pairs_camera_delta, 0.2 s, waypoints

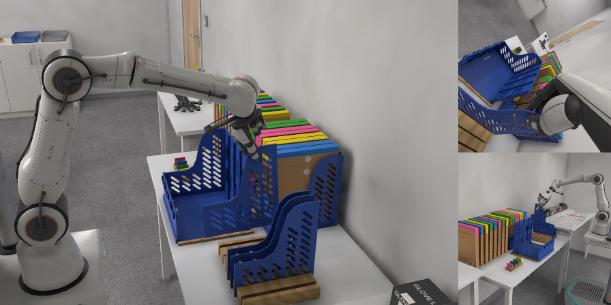R 75 3 1363, 39 77 50, -27 -43 86, 0, tips 22 57 176, 34 76 178, 9 76 178, -14 60 80, -31 59 72. Base. Camera 958, 0 -91 -42

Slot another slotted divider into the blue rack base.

position x=-41 y=-25 z=+18 rotation rx=+0.2 ry=-0.5 rz=-0.1 thumb thumb_x=+2 thumb_y=+19 thumb_z=-7 index index_x=-2 index_y=-10 index_z=-4 middle middle_x=-1 middle_y=-9 middle_z=-4 ring ring_x=+0 ring_y=+0 ring_z=+0 little little_x=+1 little_y=+0 little_z=+0 | base forward=+0 left=+0 turn_left=+0.0
